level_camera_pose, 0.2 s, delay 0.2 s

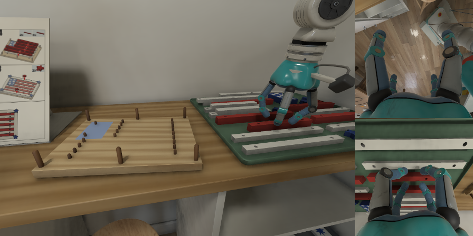R 242 150 347, -2 99 10, -82 -8 57, 38, tips 0 -26 123, 26 0 123, 0 26 123, -26 0 123. L -353 -1 -44, 0 100 0, 79 0 62, 126, tips 0 73 123, 73 0 123, 0 -73 123, -73 0 123. Base. Head -38 24. Camera 202, 0 41 91, 100 0 0
R560537337498599510418492557038t500500500i500500500m500500500r500500500 L412500239500600500579500562126t500500500i500500500m500500500r500500500 B500500500 E500500

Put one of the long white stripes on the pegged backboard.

R561539336498599510418492557038
